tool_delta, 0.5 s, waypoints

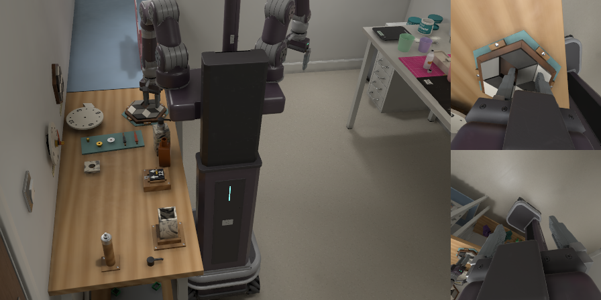R 351 1060 1867, 0 100 0, 85 0 -52, 94. L -281 1297 1853, 0 100 0, 95 0 -32, 45. Base. Camera 1336, 3 64 76, 100 -5 0

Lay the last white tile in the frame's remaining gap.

R499500500 L500500490499500499498 B500500500
